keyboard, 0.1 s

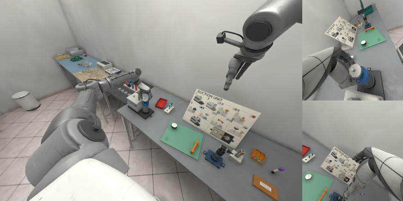R 325 212 379, 0 100 0, 65 0 76, 104, tips 9 -10 133, 25 112 135, 7 113 135, -11 113 131. L -50 563 683, -1 100 -3, -98 0 19, 40, tips 14 -21 134, 25 -78 135, 6 -76 134, -11 -47 60. Base. Camera 743, 0 65 76, 100 0 0

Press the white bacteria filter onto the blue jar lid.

L> f1 x15
